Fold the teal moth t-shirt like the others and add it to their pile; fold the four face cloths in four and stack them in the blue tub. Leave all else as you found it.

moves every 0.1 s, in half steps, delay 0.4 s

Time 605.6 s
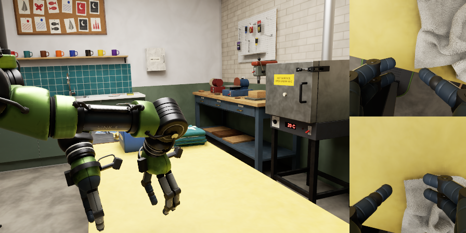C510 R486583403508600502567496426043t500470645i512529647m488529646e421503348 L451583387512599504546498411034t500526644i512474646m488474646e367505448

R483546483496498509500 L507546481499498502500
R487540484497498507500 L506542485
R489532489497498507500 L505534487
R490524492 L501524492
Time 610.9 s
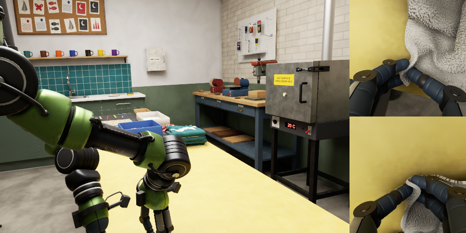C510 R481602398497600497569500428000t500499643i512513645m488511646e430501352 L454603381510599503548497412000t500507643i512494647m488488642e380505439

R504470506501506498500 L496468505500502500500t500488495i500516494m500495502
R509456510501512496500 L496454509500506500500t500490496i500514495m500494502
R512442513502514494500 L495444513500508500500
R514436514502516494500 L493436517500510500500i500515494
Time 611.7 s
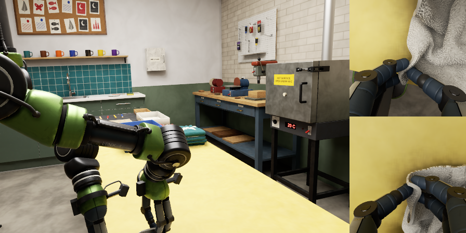C510 R483594399499600498565499424000t500499643i512512645m488511646e424503349 L454593382510599503545498411002t500507644i512494648m488482644e374505443

R508436512504530491500 L483438532503522497500
R508438512504530491500 L483438532503522497500t500489495
R506438511504528491500 L485440533503520497500
R509438510504528491500 L485440533503520497500
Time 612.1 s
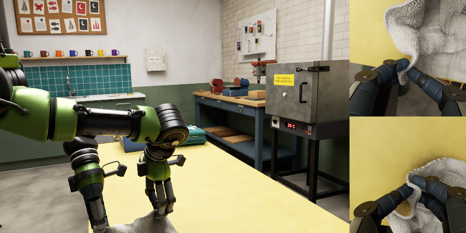C510 R485584401502600498556497417000t500499643i512512645m488511646e420504348 L452584386511599503539498408003t500507644i512494648m488482644e370505446

R507438509504528491500 L483438532503520497500
R507438509504528491500 L482438534503520497500
R504438506504528491500 L484438535503520497500
R502440505506528491500 L484440535503520497500
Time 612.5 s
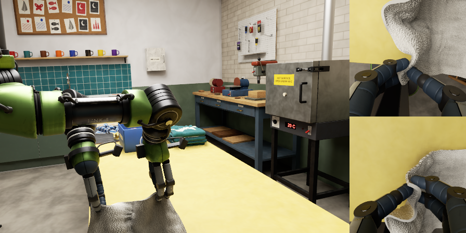C510 R487573403508600500540497409000t500499643i512512645m488511646e415505345 L450573391513599503527499404002t500507645i512494648m488483644e364505449

R501440503506528491500 L485442537503522497500
R499442502507528494500 L485442537503524497500
R496442499507528494500 L484442539505524498500
R497442497507528494500 L486442540506524496500
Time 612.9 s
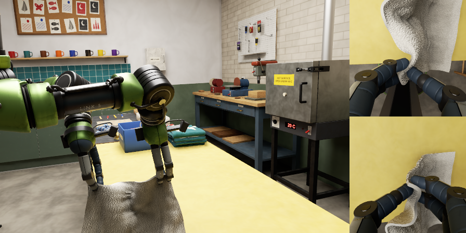C510 R488561405513599500523497403000t500499643i512512645m488511646e410505342 L447561398516599503514501401002t500507645i512493648m488483644e358504451

R495442496507528494500 L486442540506524496500t500487494i500516493m500501500
R495442496506528496500 L486442540504524495500t500489495i500515494m500499500
R496442499506528496500 L484442539504524495500t500489495m500499500
R496442499506528496500 L484442539504524495500t500486493i500518492m500502499
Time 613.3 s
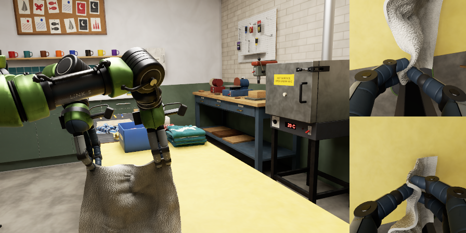C510 R489551405517598501506500400000t500499643i512512645m488511646e407505340 L445551404518598502500503400002t500507645i512493648m488483644e354503451

R494442498507528494500 L486444540506522496500t500487495i500517493m500502500
R495446496505526493500 L488448536505520498500t500489495i500516493m500501500
R495452496504524495500 L487454532505518498500t500487494i500518492m500502500
R496462499503518497500 L490462524503516499500t500489495i500517493m500500501
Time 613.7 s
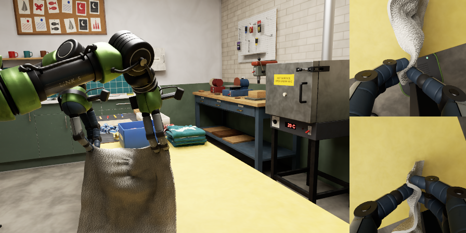C510 R488543404520598502492504400000t500499643i512512645m488511646e405505339 L443543410521598502488505401002t500507644i512493648m488482644e352503450

R498472499503514497500 L493472519503512499500
R498484499 L496484511
Lt500488495m500500499
Lm500501499
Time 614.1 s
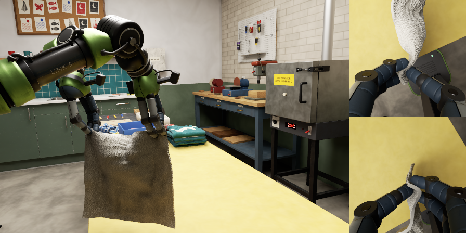C510 R488534404523597502476507403000t500499643i512512645m488511646e403505338 L441534417523597502476508403001t500506645i512493649m488484644e351503449

hold
hold
Lt500488494
hold
